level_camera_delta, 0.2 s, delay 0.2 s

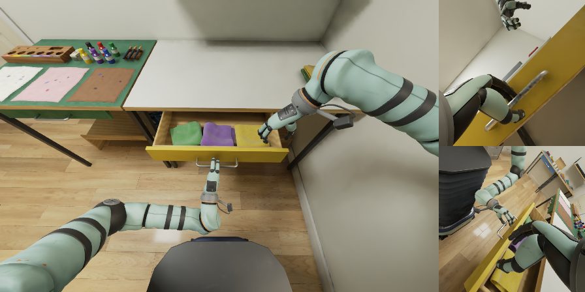R 167 352 250, 20 98 1, -98 20 0, 44, tips 13 11 104, 18 68 105, 3 68 105. L -13 531 252, 7 36 93, -3 93 -36, 26, tips 13 -19 104, 18 -58 105, 3 -58 105. Base. Head 0 41. Camera 1224, 0 84 54, 100 0 0

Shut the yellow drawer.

R500500500500500500501t500500500i500500500m500500500 L500500500500500500489t500495500i500508500m500508500 E500500
